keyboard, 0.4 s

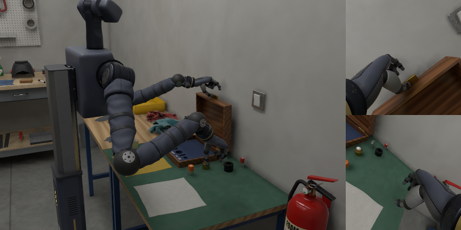R 180 598 1220, 0 100 0, 88 0 48, 32, tips 15 14 125, 15 79 126, 6 43 74, -10 40 66, -21 39 60. L 244 442 1772, 69 72 11, -71 69 -12, 25, tips 15 -19 124, 15 -75 125, 6 -44 74, -10 -40 66, -21 -39 60. Camera 1607, 0 31 95, 100 -1 0

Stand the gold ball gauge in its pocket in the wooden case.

R> f1 w3 L> a4 s1
